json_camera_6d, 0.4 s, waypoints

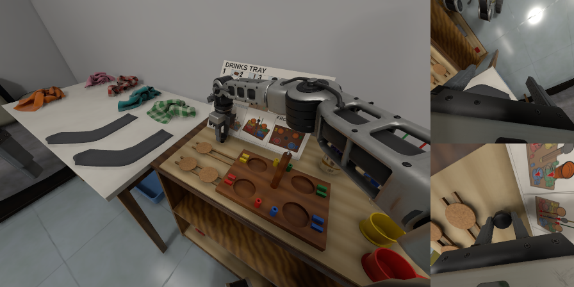R 30 -33 648, 0 75 66, 67 -49 56, 38. L -359 52 242, 0 75 66, -98 15 -17, 110. Base. Head -13 41. Camera 443, 0 -75 -66
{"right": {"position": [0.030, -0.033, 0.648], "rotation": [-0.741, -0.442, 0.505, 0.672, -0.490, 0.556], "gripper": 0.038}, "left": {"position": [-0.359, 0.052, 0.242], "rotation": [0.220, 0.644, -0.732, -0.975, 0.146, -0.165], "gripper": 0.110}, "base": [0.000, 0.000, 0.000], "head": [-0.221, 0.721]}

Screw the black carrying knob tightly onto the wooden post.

{"right": {"position": [0.030, -0.056, 0.628], "rotation": [-0.784, -0.408, 0.467, 0.621, -0.518, 0.588], "gripper": 0.028}, "left": {"position": [-0.359, 0.052, 0.242], "rotation": [0.220, 0.644, -0.732, -0.975, 0.146, -0.165], "gripper": 0.110}, "base": [0.000, 0.000, 0.000], "head": [-0.221, 0.720]}
